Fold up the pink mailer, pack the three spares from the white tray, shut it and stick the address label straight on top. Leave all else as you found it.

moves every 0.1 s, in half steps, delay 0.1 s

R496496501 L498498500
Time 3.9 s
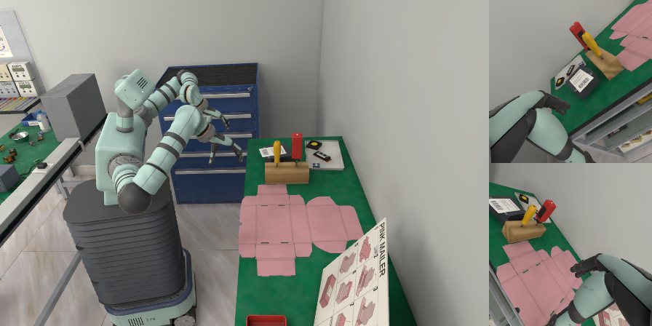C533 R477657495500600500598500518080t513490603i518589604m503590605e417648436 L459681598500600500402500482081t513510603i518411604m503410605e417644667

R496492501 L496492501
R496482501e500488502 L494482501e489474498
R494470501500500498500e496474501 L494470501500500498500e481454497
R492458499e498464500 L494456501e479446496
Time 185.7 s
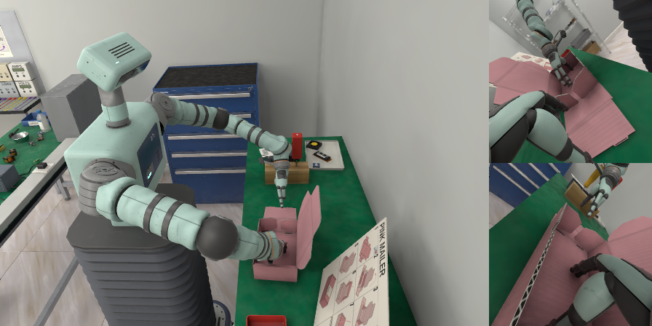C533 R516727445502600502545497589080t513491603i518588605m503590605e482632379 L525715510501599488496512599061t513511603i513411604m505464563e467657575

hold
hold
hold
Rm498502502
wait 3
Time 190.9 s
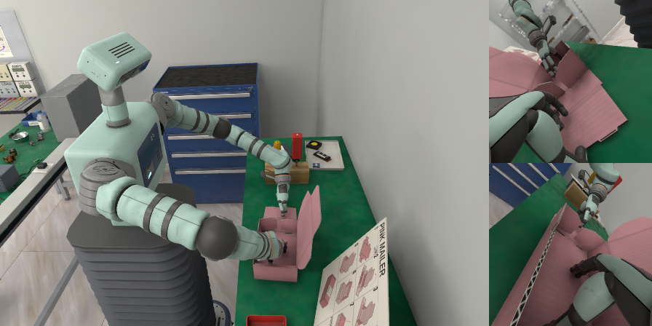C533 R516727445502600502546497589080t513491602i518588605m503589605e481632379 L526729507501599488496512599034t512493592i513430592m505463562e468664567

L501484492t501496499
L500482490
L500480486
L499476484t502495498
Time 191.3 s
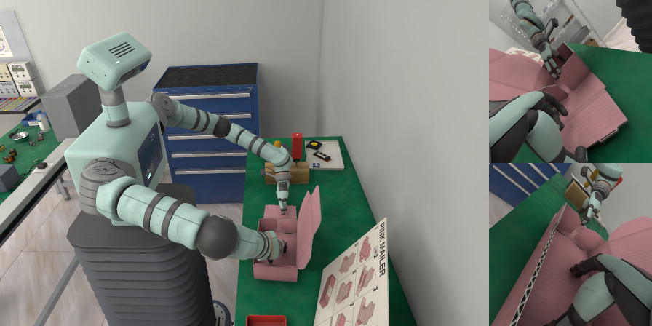C533 R516727445502600502546497589080t513491602i518588605m503589605e481632379 L526726506501599488496512599034t512493592i513430592m505463562e468663568

Rm498506501 L499474480
L500474474t502494497
Rt500503501 L498474468
L495474462
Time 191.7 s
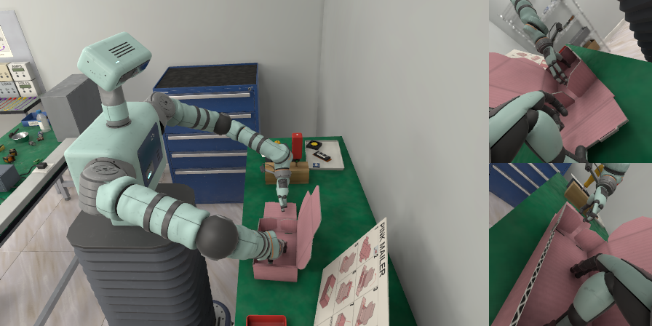C533 R516727445502600502546497589080t513492602i518588605m503588605e481632379 L526721504501599489496511599033t513493592i513430592m505463562e469660570

Rm499507500 L497476458t501495498
L501478459498498500500
Rt500502500m499507500 L505478469498494502500t501499500i500498502
Rm499507500 L506472501495482507500t501508508i500492509
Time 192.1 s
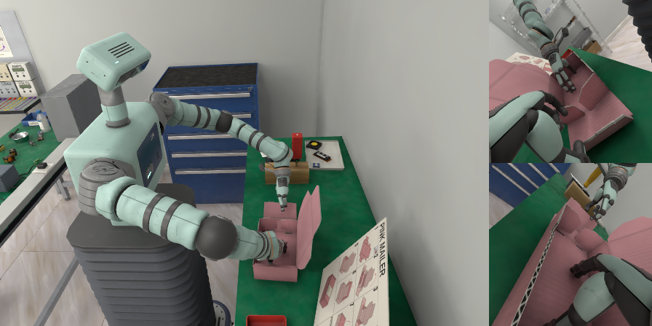C533 R516727445502600502546497589080t513493603i518588605m503589605e482632379 L525714496501599489495511599027t514487590i513430592m505463562e472658569

L505470530492470514500t500514513i500488513e485478533
L495482541489462518500t499519512i500488509e475482541
Rm498506500 L487496541488458522500t500516506i500492503e465490543
L481502540486454525500t499510501i500494499e460492541
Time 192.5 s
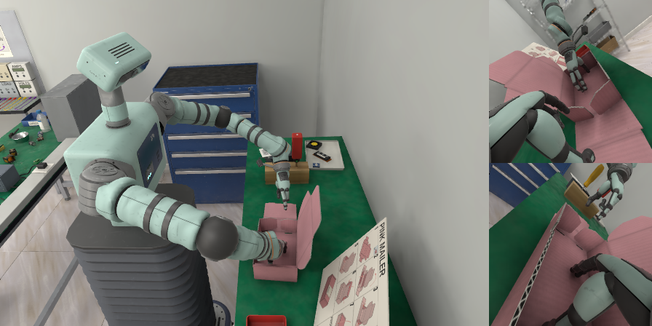C533 R516727445502600502546497589080t514493602i518588605m504590605e481632379 L525710500495599484475515596047t514500602i513417604m505463562e469654575

Rt499501500 L480502538486454525500i500496499
Rm498506499 L480502538486454525500
L480502538488454524500t499501500
L480502538488454524500
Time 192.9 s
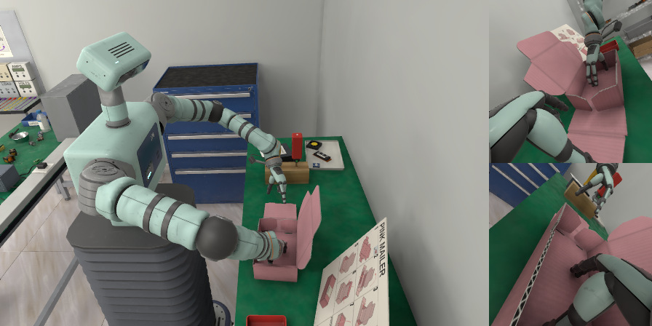C533 R516727445502600502546497589080t514493602i518588605m504590605e482632379 L519710510484594469436514576060t513510603i512411603m505463562e458651586

Rm498506500 L478502538488456524500
Rt499501500 L478504538486456525500
L480510536488456522500
L483540529491464518500
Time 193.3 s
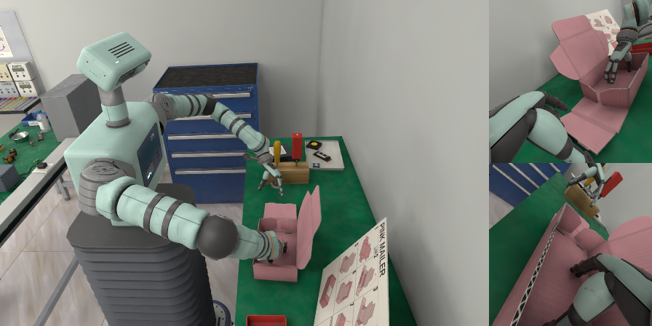C533 R516727445502600502546498589080t513493602i518588605m503590605e482632379 L514711518481587454413506548061t513510603i513411603m505463562e451645592

Rm498505500 L489562520492476514500
L496546511497488507500
L499516504500496502500
hold
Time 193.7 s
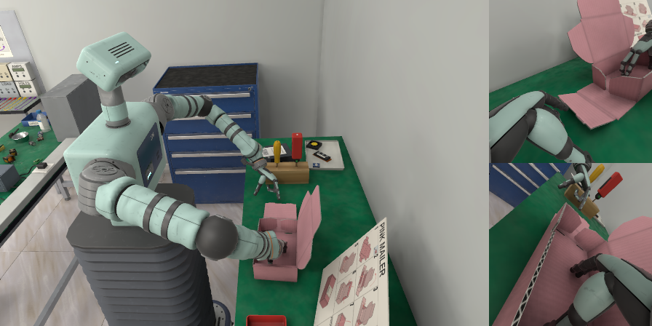C533 R516727445502600502546498589080t513493602i518588605m503590605e481632379 L512720521482583447406501534061t513510603i513411603m505463562e448649592

hold
Rm499505501
hold
L504500499
L506500499
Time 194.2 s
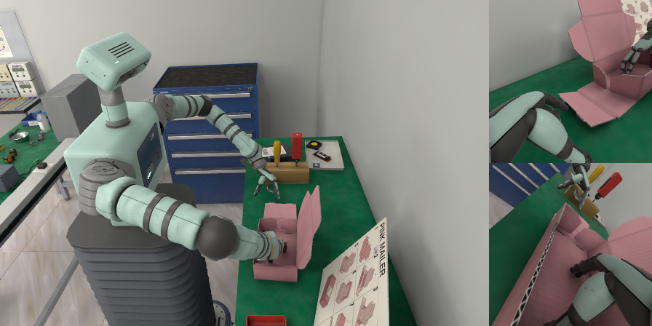C533 R516727445502600502546497589080t513493602i518588605m503590605e481632379 L512720522482583448406500534061t513510603i513411603m505463562e448649592

hold
hold
hold
hold
Rm499505500
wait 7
Rt498501500m498504499
hold
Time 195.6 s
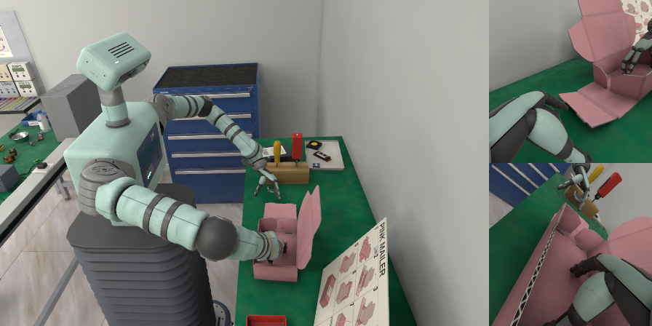C533 R516727445502600502546497589080t513493602i518588605m504590605e481632379 L512720521482583448406500534061t513510603i513411603m505463562e448650592

hold
hold
Rm499504501
hold
hold
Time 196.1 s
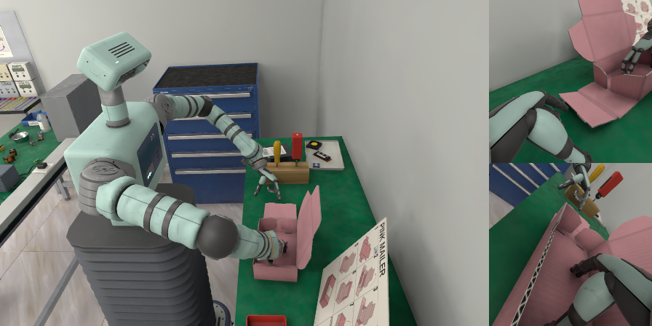C533 R516727445502600502546498589080t513492602i518588605m503590604e482632379 L513720522482583448406500534061t513510603i513411603m505463562e448650592

hold
Rm499504501
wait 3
Rm499504501
Rt499502501
hold
Rm499504501
Rt499502500
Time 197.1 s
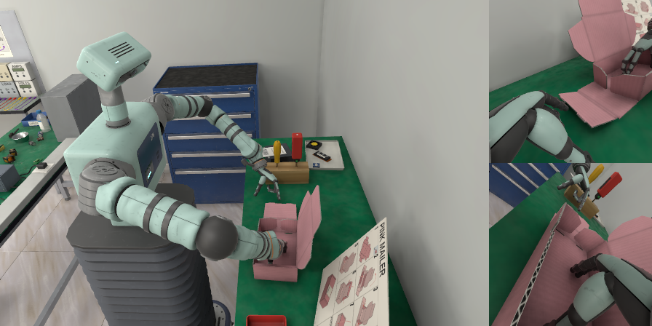C533 R516727445502600502546497589080t513492602i518588605m503590605e481632379 L512720522482583448406500534061t513510603i513411603m505463562e448650592

L502500500
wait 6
Li501500500m500500503
Li503500501m499496519
Li504500501m498477537
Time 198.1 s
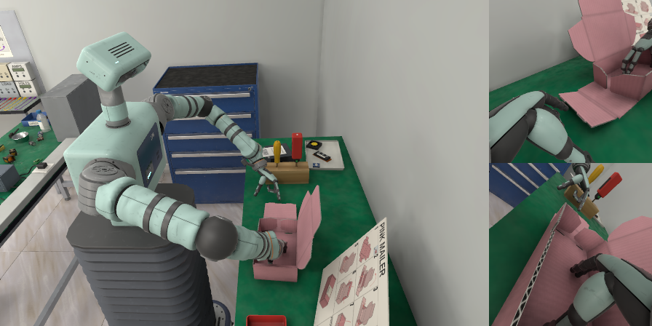C533 R516727445502600502546497589080t513493602i518588605m504590605e481632379 L512720522482583448406500534061t513510603i513411604m505463565e448650592

Li504501501m498457537
Lm498456523
Li501500500m501468507
Lm501483500
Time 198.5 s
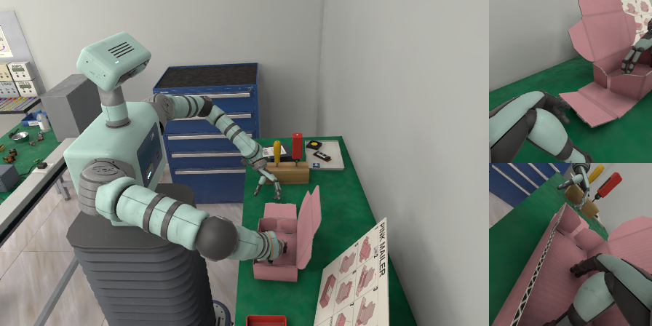C533 R516727445502600502546497589080t513493602i518588605m504590605e481632379 L512720522482583448406500534079t513510603i517411604m503427605e448650592

hold
hold
Lm500499500
Rm499503500
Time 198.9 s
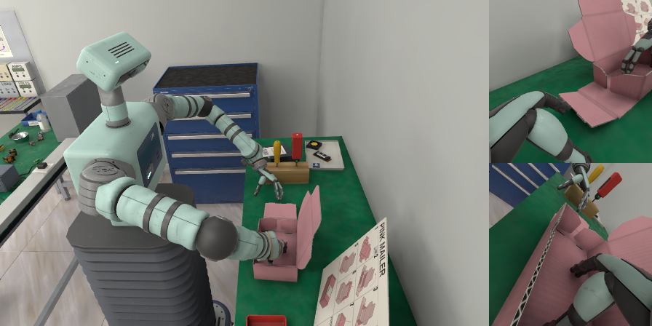C533 R516727445502600502546497589080t513493602i518588605m504590605e481632379 L512720522482583448406500534081t513510603i517412605m504410605e448650592

hold
hold
Rm499503501
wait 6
L502518500
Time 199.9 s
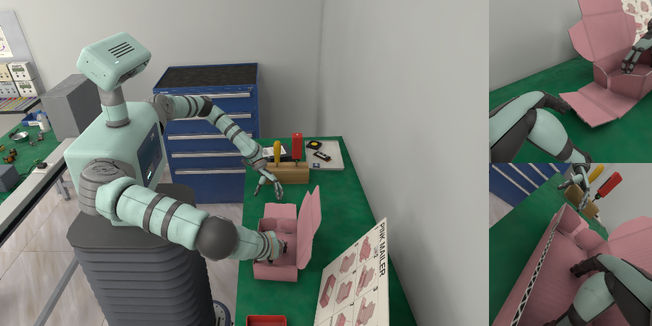C533 R516727445502600502546497589080t513493602i518588605m504590605e481632379 L513720522482583448406500534081t513510603i517412605m504410605e448650592

L502532498
Rm499502501 L500522488
L500504476e517494495
L499496472e524486496
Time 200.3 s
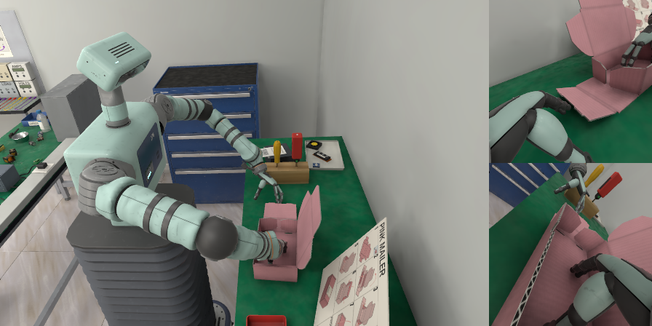C533 R516727445502600502546497589080t513493602i518588605m504590605e481632379 L512725520481583447406500534081t513510603i517412605m504410605e449653590

L499494470e521488494
L498494468i501498499e519494493
L498494468e513500492
L499494470i501497499e507508493
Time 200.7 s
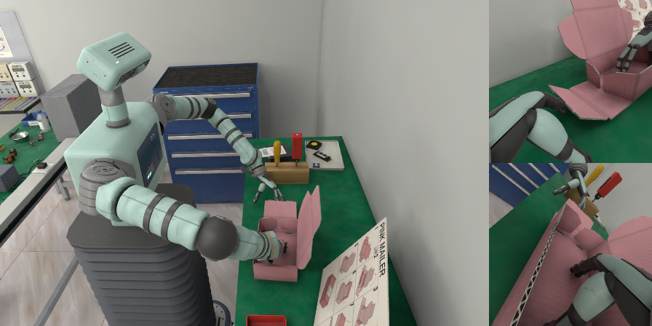C533 R516727445502600502546497589080t513492602i518588605m504590605e481632379 L512724514482583448406500533081t513510603i517413605m504410605e453651589

L497492472e503510493
L498492474i501496498
L500488478502500500500i501497499
L498486478506500499500
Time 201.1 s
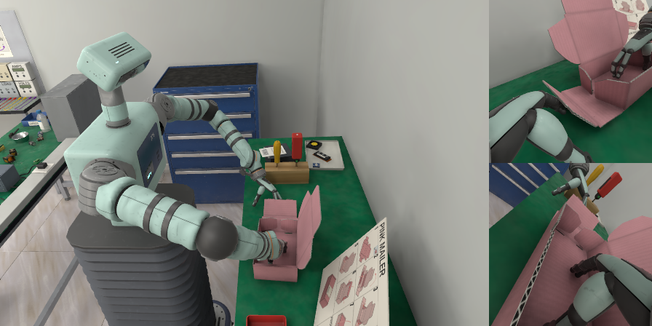C533 R516727445502600502546497589080t513492602i518588605m504590605e481632379 L511722507482583448406500533081t513510603i517411604m504410605e454654587

Rm498502501 L498482478508500497500
L498480478511502496500
L500476474513502496500
L499474470517502495500i504499500
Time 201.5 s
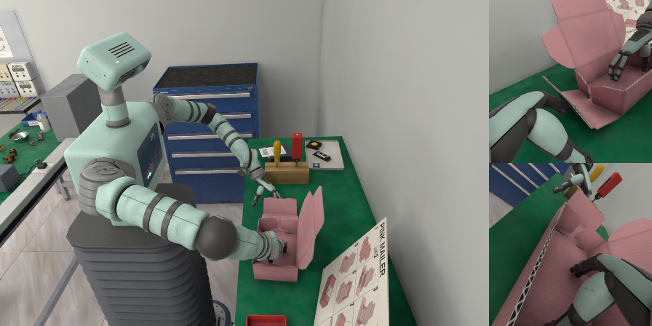C533 R516727445502600502546497589080t513492602i518588605m503590605e481632379 L510719504484587454406500533081t513510603i515410604m504410605e452657586

L497472468519502495500
L496468466519502495500i505500500
Rm499503501 L498466464519502495500i504501501
L498464464521502494500
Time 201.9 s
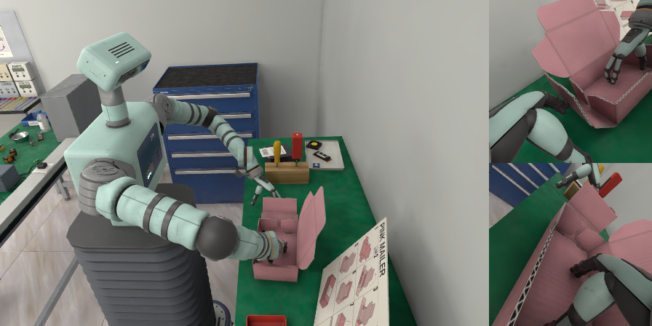C533 R516727445502600502546497589080t513492602i518588605m503590605e481632379 L509713499488593465405500533081t513510603i518409603m504410605e454659584

L497464462519502493500i502500500
L495474458515500491500
L494484456513498492500i501500500
Rm499502501 L494488454510498490500
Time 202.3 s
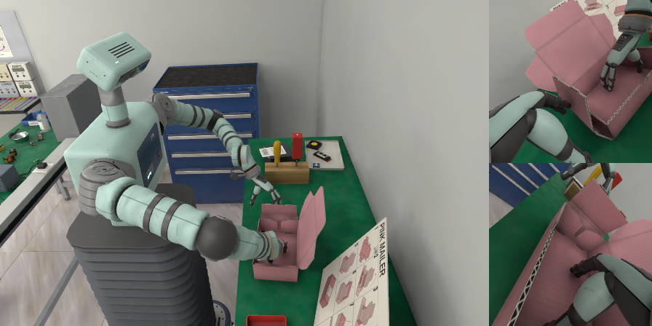C533 R516727445502600502546497589080t513493602i518588605m503590605e481632379 L508706490495597478405502532081t513510603i520410604m504410605e462663575

L494490454510496490500i500501500
L494498456510494488500i499500500
L495506458510490486500
L494514463509486482500e499542447
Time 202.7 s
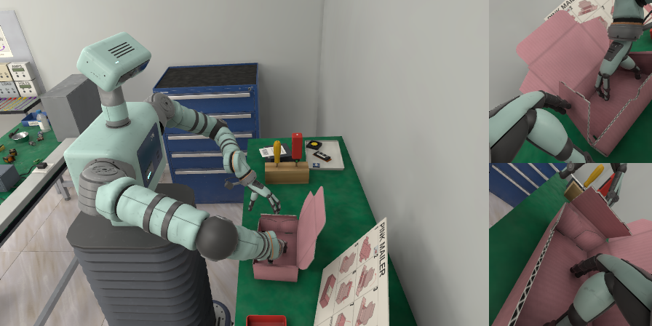C533 R516727445502600502546497589080t513493602i518588605m503590605e481632379 L507705481503599485405507529081t513510603i519411604m504410605e465668567

L495518468508484476500e491544451
L496518478507484472500
L500518486505484471500
L508514490504488475500i501501500
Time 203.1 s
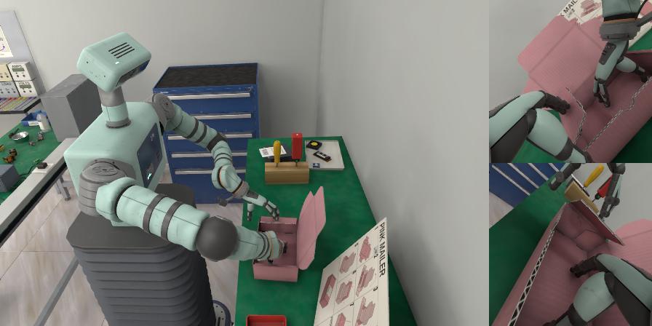C533 R516727445502600502546497589080t513493602i518588605m503590605e481632379 L506708475521597492404523518081t513510603i518410604m504410605e462677557

L517514491503492483500
L525512490501496496500
L527510491501500508500
Rm499501500 L521512492504500522500
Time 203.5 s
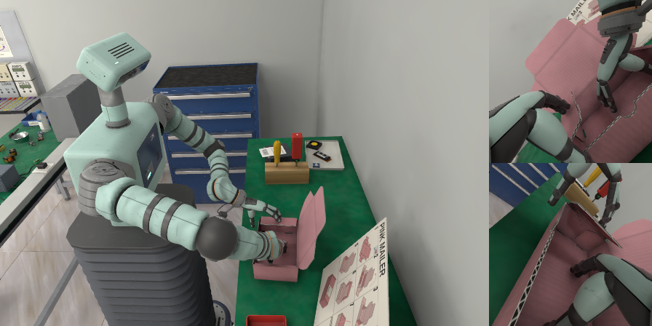C533 R516727445502600502546497589080t513493602i518588605m503590605e481632379 L510711473534594495407535512081t513510603i518411604m504410605e461681552

L515514495507500531500e523490478
L510516498514498534500i500501500e523492470
Rt500501500 L510518498516496534500i499500500m500501500
Rm500500502 L508520499513492526500
